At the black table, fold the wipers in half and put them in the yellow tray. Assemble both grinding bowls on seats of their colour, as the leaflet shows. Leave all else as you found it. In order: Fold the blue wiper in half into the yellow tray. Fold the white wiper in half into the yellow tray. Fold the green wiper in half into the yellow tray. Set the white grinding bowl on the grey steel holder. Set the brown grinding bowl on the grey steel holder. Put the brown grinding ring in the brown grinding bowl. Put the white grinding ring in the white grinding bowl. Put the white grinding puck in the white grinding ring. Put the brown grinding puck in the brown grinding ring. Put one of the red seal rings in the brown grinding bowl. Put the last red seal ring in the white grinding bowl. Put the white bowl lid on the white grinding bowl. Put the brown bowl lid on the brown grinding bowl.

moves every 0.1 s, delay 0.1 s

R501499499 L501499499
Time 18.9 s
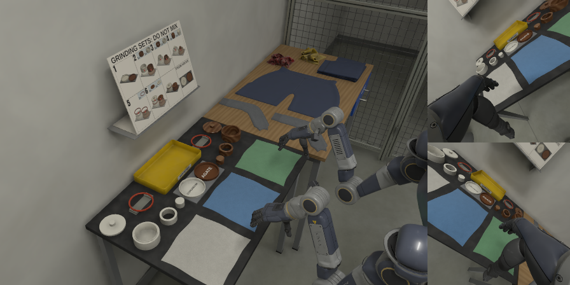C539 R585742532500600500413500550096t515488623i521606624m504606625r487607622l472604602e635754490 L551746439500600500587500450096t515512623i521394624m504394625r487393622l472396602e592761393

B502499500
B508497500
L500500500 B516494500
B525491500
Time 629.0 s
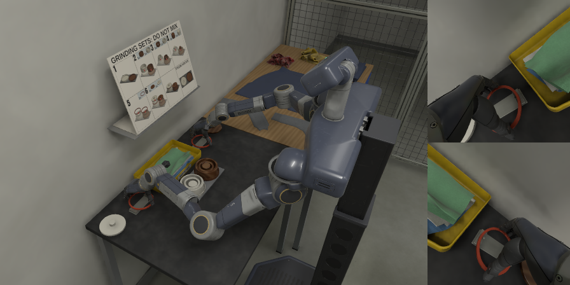C539 R484789610500600500413500550096t515487622i521602625m504603625r488598621l472598606e583714597 L424786508500600500587500450096t515513623i521398625m504398625r488402621l472402605e497738433

L501497500
hold
L501499499
hold
hold
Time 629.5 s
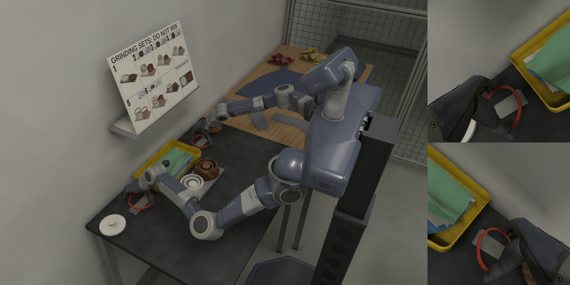C539 R484789610500600500413500550096t514486622i521602625m504603625r488598621l472598606e583714597 L424786508500600500587500450096t515513623i521398625m504398625r488402621l472402605e496737433

L502494499
L503489499
L504485499
L506483498500499500500i499500500
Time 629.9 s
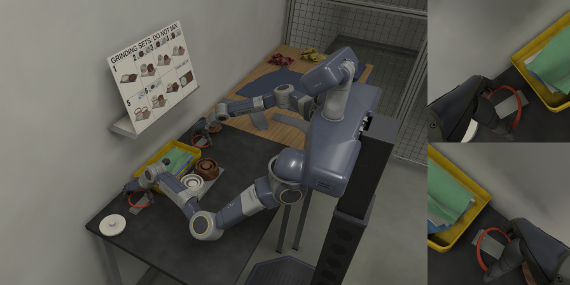C539 R484789610500600500413500550096t514486622i521602625m504603625r488598621l472598606e583714597 L424783508500600500587500450096t515513623i521398625m504398625r488402621l472402605e496737433

Rt500511503i499498501m500499501 L510484498
L514486498
L519489498
L522490499e503502492
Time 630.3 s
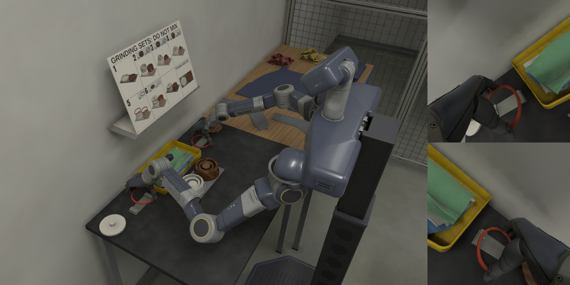C539 R484789610500600500413500550096t514487623i521603625m504603626r487599621l472598606e583714597 L429776507500600500587500451096t515513623i520397625m504398625r488402621l472402605e497737430

L524492499
L524494500
Rt500509502i500496501m500497500r501497501 L523497502t499492502m501503500r501502501
L521498504
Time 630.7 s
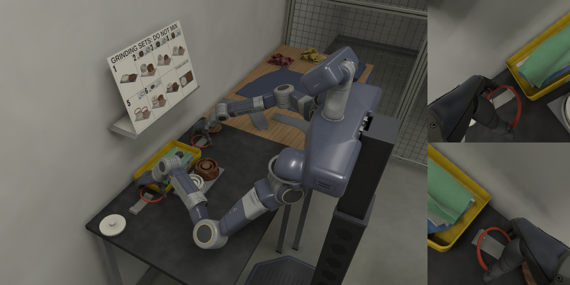C539 R484789610500600500413500550096t514488623i521603625m504604626r487599621l472598606e583714597 L439773507500600500587500451096t515513623i520397625m504398625r488402621l472402605e499740427

L520499505
L521499507m500503501r500501500
L521499508
L521499509
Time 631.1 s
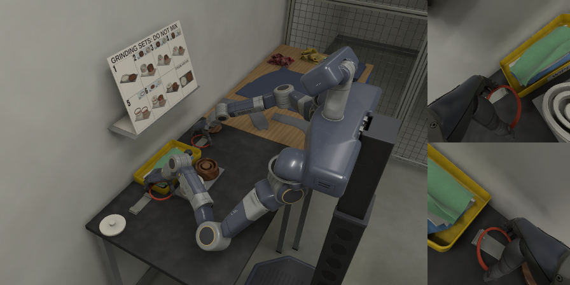C539 R484789610500600500413500550096t515487623i521603625m504603625r488599621l472598606e583714597 L448773510500600500587500451096t515513623i520397625m504398625r488402622l472402605e502743427

L521499510
L521499511500501499500e500501505
L521500511e499500506
L521500511e500501508
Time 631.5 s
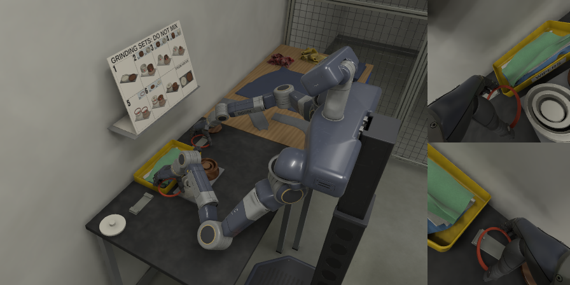C539 R484789610500600500413500550096t515487623i521603625m504603625r488599621l472598606e583714597 L457773515500600500587500450096t515513623i520397625m504398626r488402622l472402605e503744429

L521499512e500502509
L520499512e500501510
L520499512e500501511
L519500512e500501511
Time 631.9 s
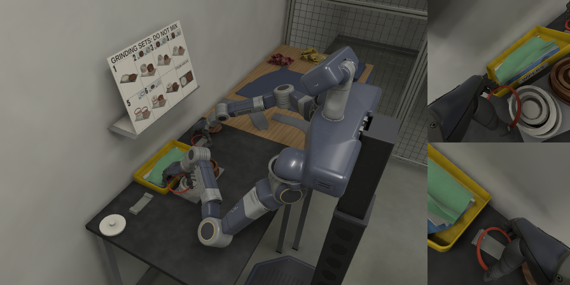C539 R484789610500600500413500550096t515487623i521603625m504603625r488599621l472598606e583714597 L466773520501600500587500450096t515513623i520397625m504398626r488402622l472402605e503745432

L519501512e500501511
L517502512e501501511
L515504510e501502510
L514505509e501502508
